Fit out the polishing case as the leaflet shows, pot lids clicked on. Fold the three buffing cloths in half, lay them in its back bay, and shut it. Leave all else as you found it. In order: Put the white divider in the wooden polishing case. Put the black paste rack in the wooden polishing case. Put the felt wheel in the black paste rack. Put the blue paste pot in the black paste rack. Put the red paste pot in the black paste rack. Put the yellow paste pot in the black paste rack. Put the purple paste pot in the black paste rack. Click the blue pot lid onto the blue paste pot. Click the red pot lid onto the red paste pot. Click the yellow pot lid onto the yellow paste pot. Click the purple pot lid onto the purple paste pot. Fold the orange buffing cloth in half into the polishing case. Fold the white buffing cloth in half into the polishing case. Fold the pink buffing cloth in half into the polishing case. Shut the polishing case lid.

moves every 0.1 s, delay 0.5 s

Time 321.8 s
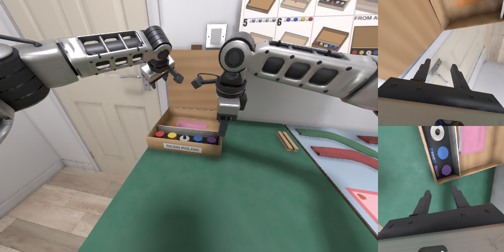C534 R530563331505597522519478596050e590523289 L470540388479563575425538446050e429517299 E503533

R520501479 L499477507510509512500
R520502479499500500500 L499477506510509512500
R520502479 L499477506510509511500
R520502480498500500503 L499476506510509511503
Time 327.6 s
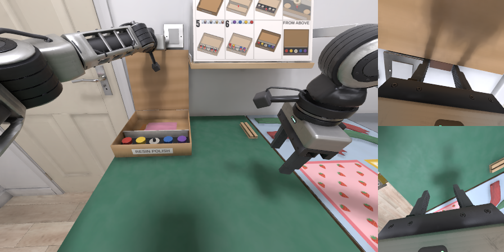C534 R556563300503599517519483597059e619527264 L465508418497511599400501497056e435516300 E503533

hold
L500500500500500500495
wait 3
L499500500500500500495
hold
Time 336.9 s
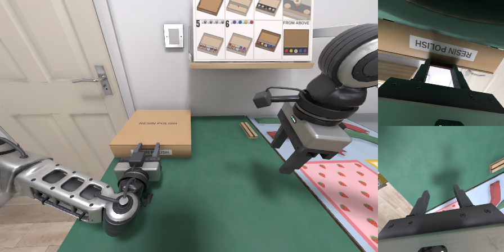C534 R556563300503599517519483597059e619527265 L467580332497507600400500497050e402552289 E503533

L500500501500500500500
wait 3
L500500500
hold
hold
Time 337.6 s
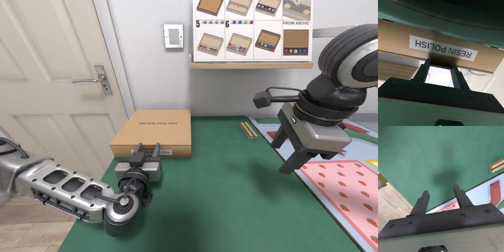C534 R556563300503599517519483597059e619527265 L467580332497506600400500497050e402553289 E503533

hold
L500500500500500500522
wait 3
L500499499499500500510
L502496497496499500500
L504491495492499499507
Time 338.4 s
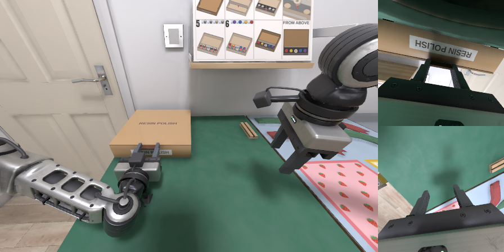C534 R556563300503599517519483597059e619527265 L467580332497506600400500497057e402553289 E503533

L505488495489500499500
L505488497487500500504
L506487498486500500500
L507487498486500499505
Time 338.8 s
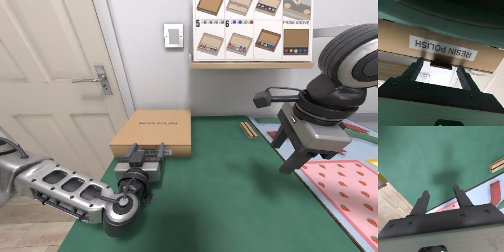C534 R556563300503599517519483597059e619527265 L467580331497507600400500497082e402552289 E503533

L507487498486500499500
L506487497485500500503
L505487496485500500500
L505486495485500500503
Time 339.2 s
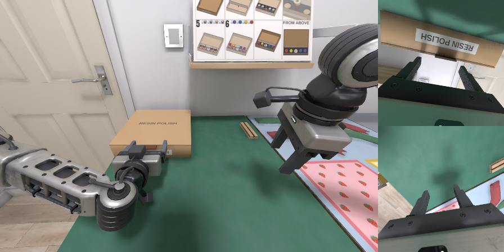C534 R556563300503599517519483597059e619527265 L469576330496523597400500496093e402548290 E503533

L504486493485500500500
L503486492485500500500
L502486491485500500500
L502486491486500499505e502480498
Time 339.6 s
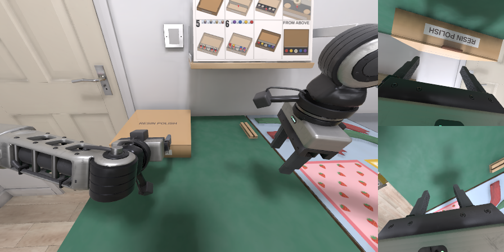C534 R556563300503599516519483597059e619527265 L472569329497543590400500496101e403541291 E503533

L502485490486499499500e500473496
L501485490486499500500e502475496
L501489492489500500500e502486498
L501493495492500500500e502494500
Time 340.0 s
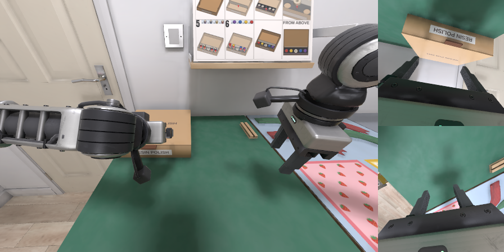C534 R556563300503599517519483597059e619527265 L474563326497563578400500497104e404535292 E503533

L500497498496500500500e501497500
hold
hold
hold
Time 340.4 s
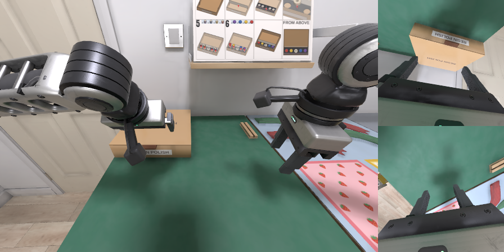C534 R556563300503599517519483597059e619527265 L475556321497578562400500496109e405525291 E503533

L500500500
hold
hold
hold
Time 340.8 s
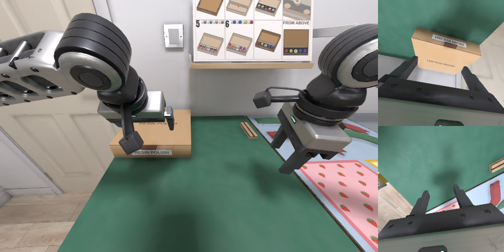C534 R556563300503599517519483597059e619527265 L475554320498582557400500496109e406523290 E503533

hold
hold
hold
hold
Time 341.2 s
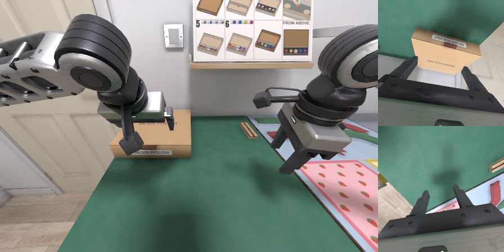C534 R556563300503599516519483597059e619527265 L475554320498582557400500496109e406523290 E503533

hold
hold
hold
hold
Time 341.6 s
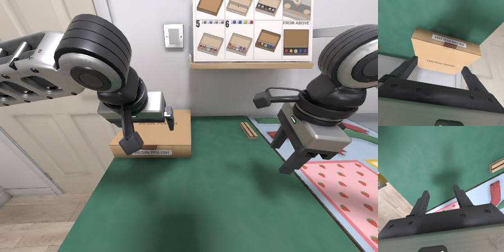C534 R556563300503599516519483597059e619527265 L475554320498582557400500496109e406523290 E503533

done
